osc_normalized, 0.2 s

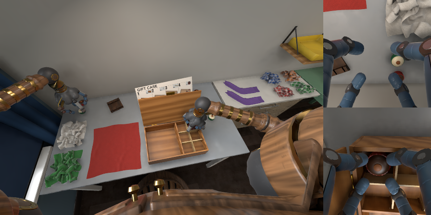R 463 -306 92, 9 -4 -100, -69 71 -9, 51, tips 0 -35 179, 36 0 178, 0 35 178, -35 0 178. L 696 450 187, 0 0 -100, -69 72 1, 70, tips 0 45 179, 44 0 179, 0 -45 178, -45 0 179. Base. Camera 106 -13 909, 55 -11 -83, -19 -98 0

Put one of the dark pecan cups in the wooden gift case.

[-0.004, -0.002, 0.067, 0.000, 0.000, 0.000, 0.45, 0.000, 0.000, 0.000, 0.000, 0.000, 0.000, -0.002, 0.009, -0.001, 0.000, 0.000, 0.000, 0.002, -0.002, -0.001, 0.000, 0.000, 0.000, 0.28, 0.000, 0.000, 0.000, 0.000, 0.000, 0.000, 0.000, 0.000, 0.000, 0.000, 0.000, 0.000, 0.000, 0.000, 0.000]
